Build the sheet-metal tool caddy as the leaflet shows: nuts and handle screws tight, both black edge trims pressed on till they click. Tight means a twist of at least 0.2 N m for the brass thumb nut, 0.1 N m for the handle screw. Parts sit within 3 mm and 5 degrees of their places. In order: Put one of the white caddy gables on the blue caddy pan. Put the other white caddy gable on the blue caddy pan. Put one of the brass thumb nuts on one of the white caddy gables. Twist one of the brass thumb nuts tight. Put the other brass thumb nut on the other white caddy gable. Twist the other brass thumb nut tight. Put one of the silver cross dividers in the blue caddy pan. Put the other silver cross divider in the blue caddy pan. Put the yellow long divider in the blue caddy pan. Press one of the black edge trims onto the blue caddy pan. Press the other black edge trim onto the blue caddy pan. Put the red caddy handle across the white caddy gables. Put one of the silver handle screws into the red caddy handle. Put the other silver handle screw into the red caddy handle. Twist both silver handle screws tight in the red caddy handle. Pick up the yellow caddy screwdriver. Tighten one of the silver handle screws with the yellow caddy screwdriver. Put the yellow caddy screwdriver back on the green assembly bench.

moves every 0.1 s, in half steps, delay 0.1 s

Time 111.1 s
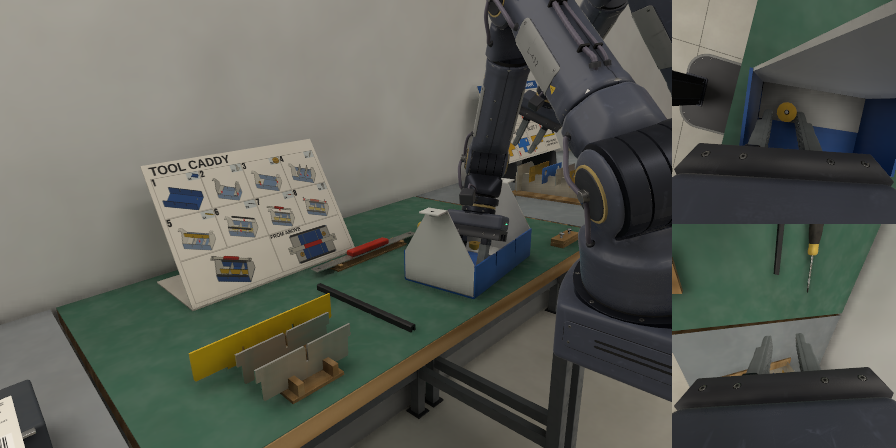C518 R611551545479586546426455551031e613462451 L554600461479594473421500562031e567476439

L477498484
L483498487
hold
hold
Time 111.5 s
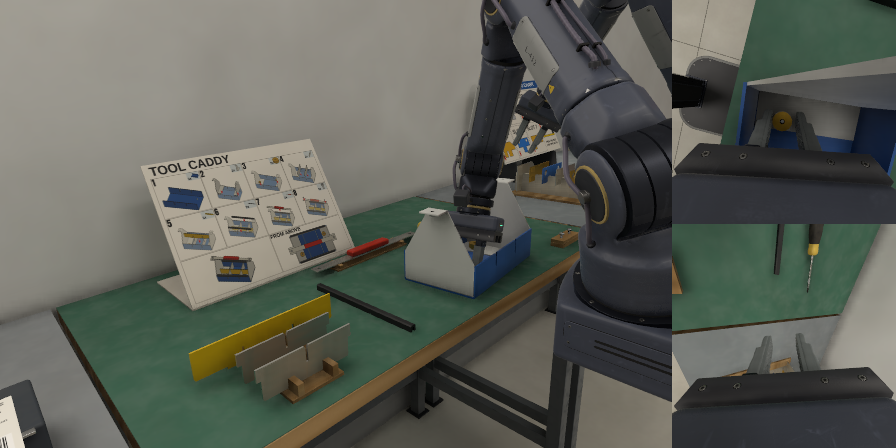C518 R611551545479586546426455551031e613462451 L551600459479594473421500562031e565475438

hold
L504500499500474500500
L509500498500446500500
L506498500500438500500
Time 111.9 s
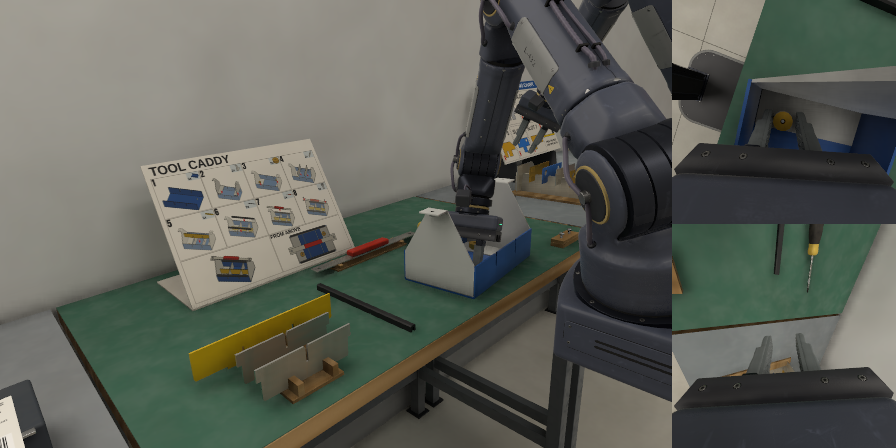C518 R611551545479586546426455551031e613462451 L552600459485594469411500545031e564476439

L504498499500442500469
L502500499500464500500
L501500498
hold
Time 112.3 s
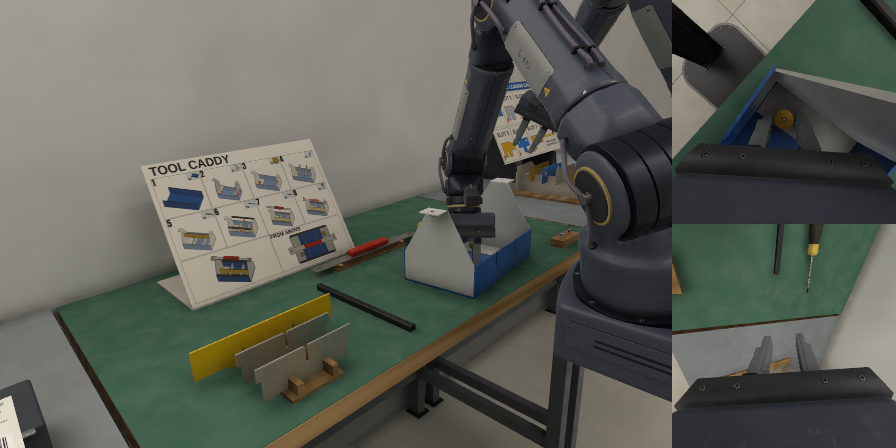C518 R611551545479586546426455551031e613462451 L552600459494594466402500518025e562477439

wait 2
L501498496500502500500
L501498498500516500500
L501498498500530500500
L501498498500534500500
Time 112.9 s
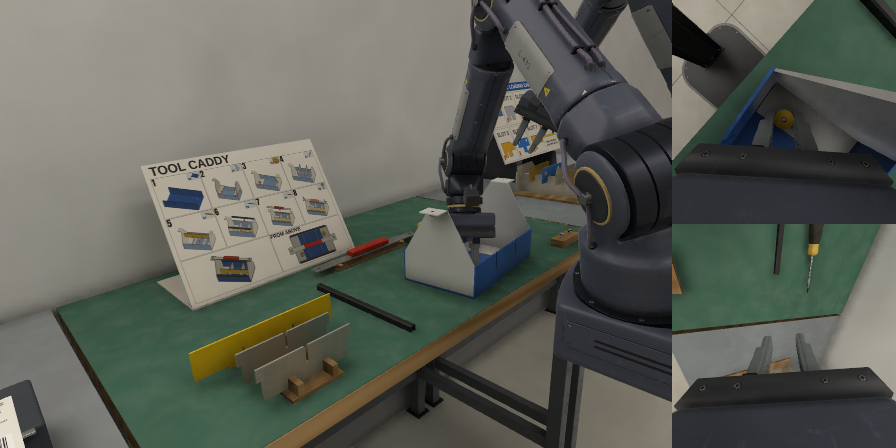C518 R611551545479586546426455551031e613462451 L552600459491594467403500525025e563477439

L501498498500536500500
L501498498500536500500
L500498500500534500500
L501498498500520500500
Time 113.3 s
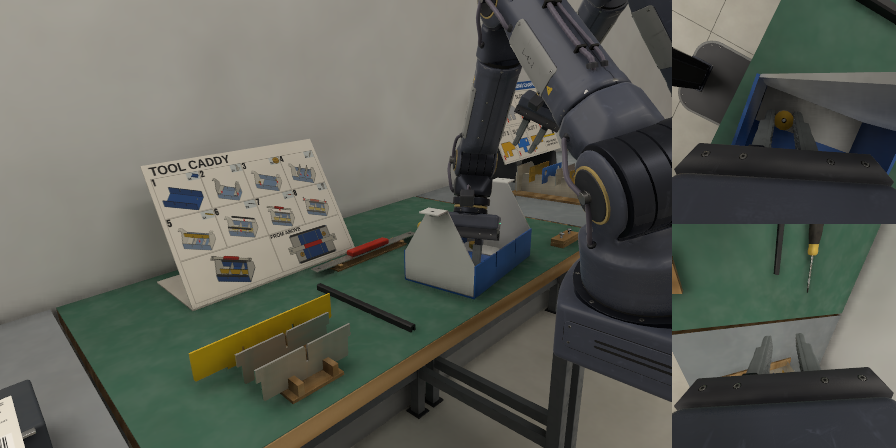C518 R611551545479586546426455551031e613462451 L552600459483594470414500550024e565476438

L501498498
L501498498500502500500
hold
L501498498500504500500
L501498498500516500500
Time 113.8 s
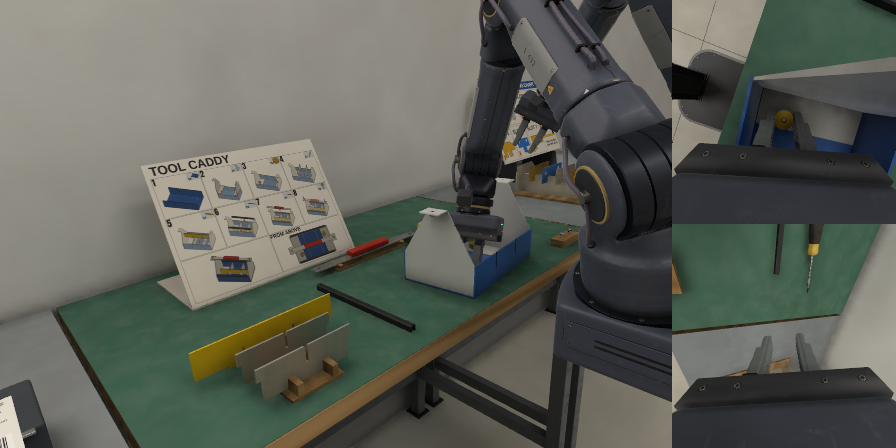C518 R611551545479586546426455551031e613462451 L552600459481594471417500555023e565476438

L501498498500530500500
L501498498500536500500
L500498500500536500500
L500498500500538500500
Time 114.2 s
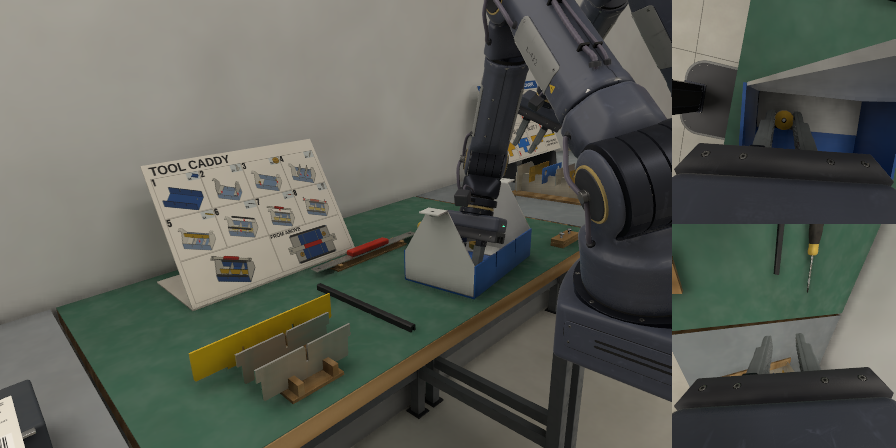C518 R611551545479586546426455551031e613462451 L552600459475594476429500571023e567475438

L500498500500536500500
L502498499500522500500
hold
hold
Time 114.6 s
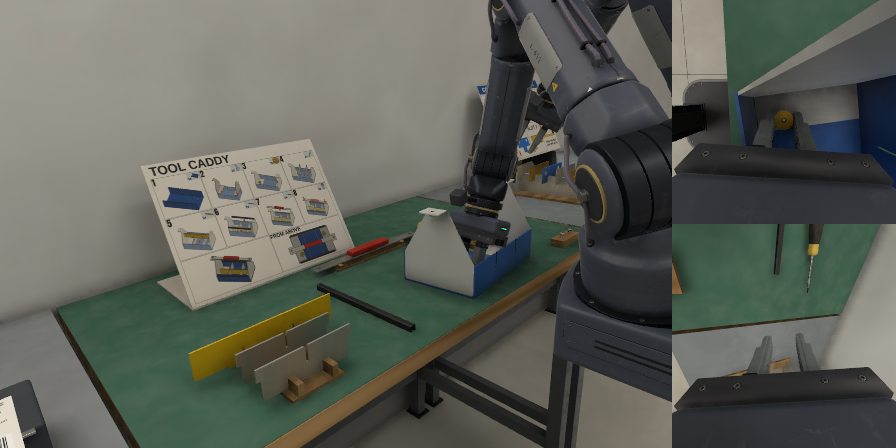C518 R611551545479586546426455551031e613462451 L552600459471594481443499582023e568474437

L502498499499504498515
L502498499499504498508
L502498499500504500500
hold
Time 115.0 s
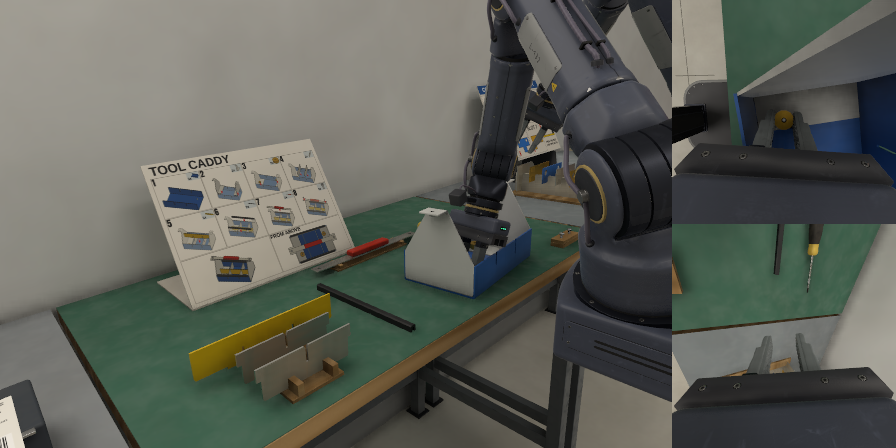C518 R611551545479586546426455551031e613462451 L552600459471594481444500583023e568474437

hold
hold
hold
hold
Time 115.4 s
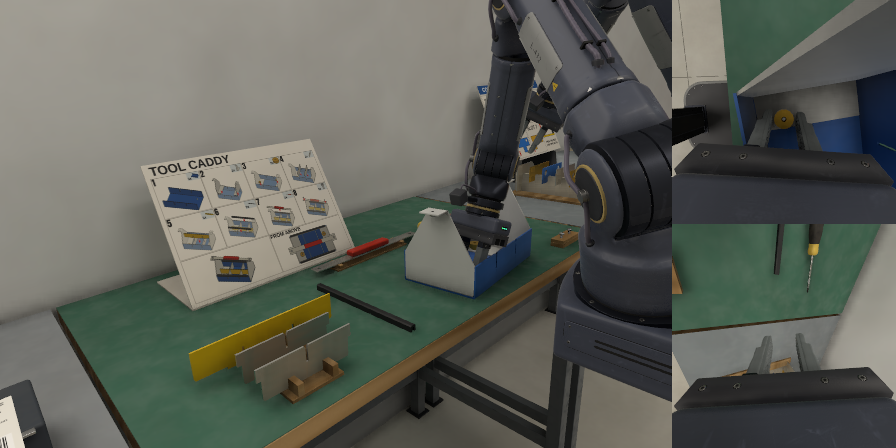C518 R611551545479586546426455551031e613462451 L552600459471594481445500584031e568474437

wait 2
L508474502
R502498501 L516446509e506470469
L525418515e509458453
L529402516e507456444
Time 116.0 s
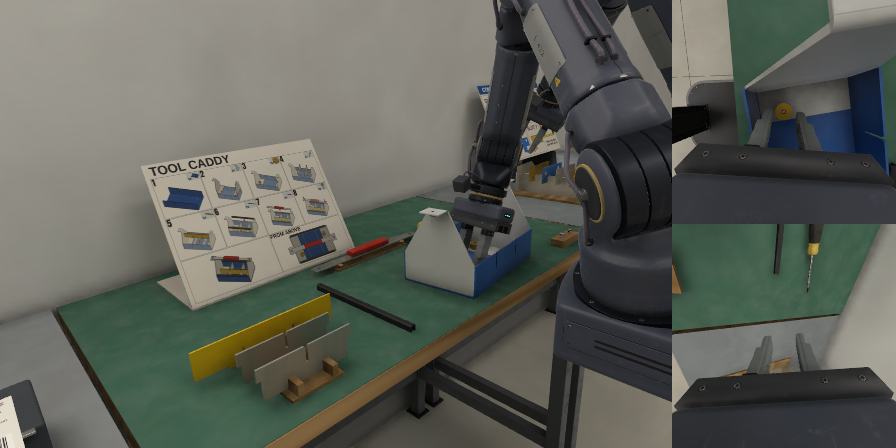C518 R611551546479586546426455551031e613462451 L555589461471594481445500584031e569468430

L531388506
L528386487498498501500
L507402452498496501500
L478424420497496503500
